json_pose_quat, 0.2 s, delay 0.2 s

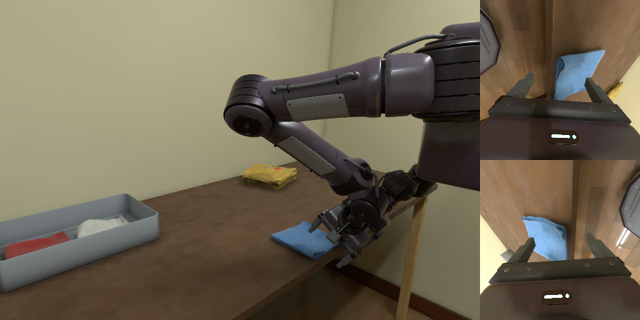R 337 -67 841, 56 20 -80, -82 1 -57, 104. L 332 40 841, 56 -21 -80, 82 0 57, 104. Base. Camera -51 747 1271, 70 -68 -25, -69 -72 2
{"right": {"position": [0.337, -0.067, 0.841], "rotation": [0.281, -0.690, 0.652, -0.142], "gripper": 0.104}, "left": {"position": [0.332, 0.040, 0.841], "rotation": [0.281, 0.695, 0.647, 0.140], "gripper": 0.104}, "base": [0.000, 0.000, 0.000]}

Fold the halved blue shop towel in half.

{"right": {"position": [0.341, -0.067, 0.817]}, "left": {"position": [0.338, 0.038, 0.818]}}
